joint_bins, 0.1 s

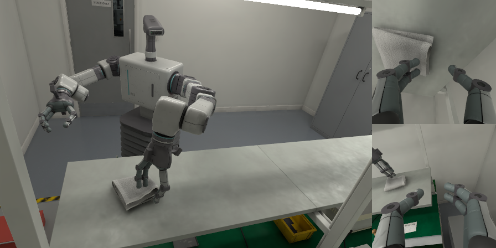R joints 76 23 -67 99 36 -42 136, 700 97 1265, 69 68 -27, 67 -73 -12, 40, tips 0 -29 146, 12 28 146, -12 28 147. L joints 108 41 -91 27 -87 90 54, 722 510 1211, 26 -4 -96, 37 93 6, 56, tips 0 38 146, 12 -36 147, -12 -36 147. Torso joints 310. Camera 1127 786 1700, -80 -37 -48, -47 88 11

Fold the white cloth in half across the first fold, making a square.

128 128 128 128 128 128 128 81 128 128 128 128 128 128 128 128 128 131 124 123 126 121 131 128 116 128 128 128 128 128 128 128 128 128 128
